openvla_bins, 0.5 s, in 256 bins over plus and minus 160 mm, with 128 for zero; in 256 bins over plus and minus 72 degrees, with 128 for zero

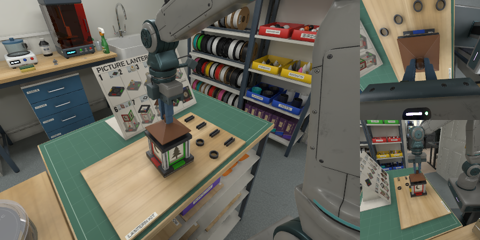R -40 -8 552, 2 82 57, 59 45 -67, 19. Camera 492, -2 -82 -57

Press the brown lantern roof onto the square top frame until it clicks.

128 131 130 128 128 128 0
